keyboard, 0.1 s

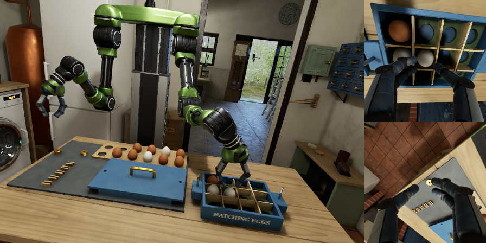R -554 321 867, -9 99 -11, 64 14 76, 25, tips 0 -22 145, 12 20 146, -12 20 146. L 223 413 612, 7 100 -1, 99 -7 -11, 33, tips 0 26 146, 12 -24 147, -12 -24 148. Base. Camera 501, 4 32 95, 99 -12 0

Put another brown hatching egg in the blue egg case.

L> a18 r11 w9 e2 middle 0 0 -1
